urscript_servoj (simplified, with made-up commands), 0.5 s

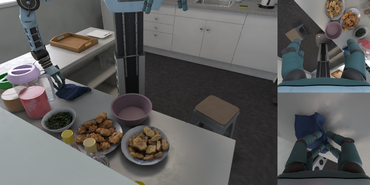R joints 24 81 -127 79 -122 -40 -9, 96 -482 33, 33 33 -88, -62 -62 -47, 9, tips 19 -11 131, 19 14 131, -19 12 130, -19 -3 131. L joints 115 7 -95 67 -67 98 -30, 495 -5 535, 0 0 -100, 0 -100 0, 112, tips 19 66 131, 19 -66 131, -19 -66 131, -19 66 131. Torso joints 901. Camera 1120 -270 678, -77 21 -60, 27 96 -1
right: servoj([0.4158, 1.4148, -2.2111, 1.3708, -2.1265, -0.7000, -0.1555])
right: rq_move(235)
right: set_thumb([0.019, -0.011, 0.131])
right: set_index([0.019, 0.014, 0.131])
right: set_middle([-0.019, 0.012, 0.130])
right: set_ring([-0.019, -0.003, 0.131])
left: servoj([1.9992, 0.1297, -1.6522, 1.1676, -1.1688, 1.7146, -0.5202])
left: rq_move(0)
left: set_thumb([0.019, 0.066, 0.131])
left: set_index([0.019, -0.066, 0.131])
left: set_middle([-0.019, -0.066, 0.131])
left: set_ring([-0.019, 0.066, 0.131])
set_torso([0.901])

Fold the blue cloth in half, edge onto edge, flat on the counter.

right: servoj([0.5084, 1.6583, -2.1417, 1.7075, -2.2101, -0.4303, -0.2141])
right: rq_move(234)
right: set_middle([-0.019, -0.024, 0.106])
right: set_ring([-0.019, 0.031, 0.102])
